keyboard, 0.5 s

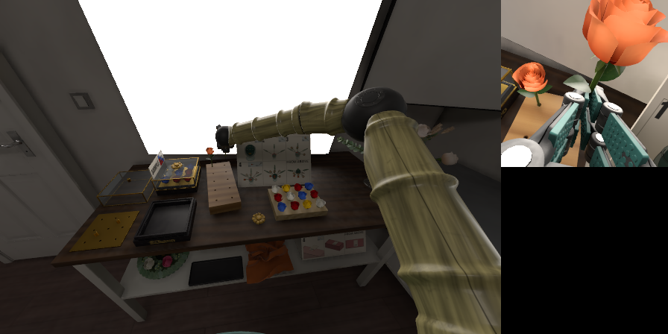R -139 408 817, -17 59 79, 98 0 20, 4. Base. Camera 1395, 0 55 83, 100 0 0

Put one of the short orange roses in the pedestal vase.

> d86 r42 s71 k3 e10 j2 x4
